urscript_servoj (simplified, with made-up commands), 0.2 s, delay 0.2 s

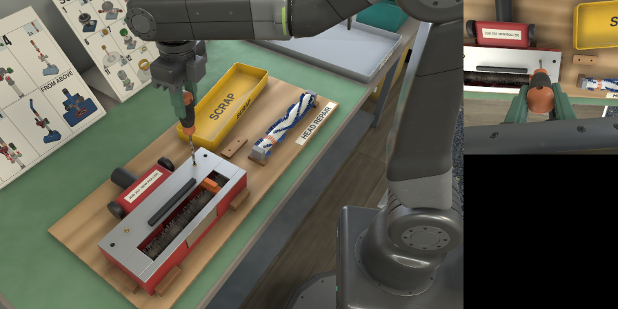R joints 5 22 76 0 82 -168, 517 -107 1121, 0 0 -100, -30 -95 0, 31. Torso joints 444. Base. Camera 306 434 1600, 15 -66 -74, -98 -19 -3
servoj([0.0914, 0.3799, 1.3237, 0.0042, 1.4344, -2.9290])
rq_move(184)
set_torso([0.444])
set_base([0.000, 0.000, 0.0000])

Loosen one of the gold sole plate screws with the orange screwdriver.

servoj([0.0876, 0.3769, 1.3148, 0.0026, 1.4452, -2.2505])
rq_move(205)
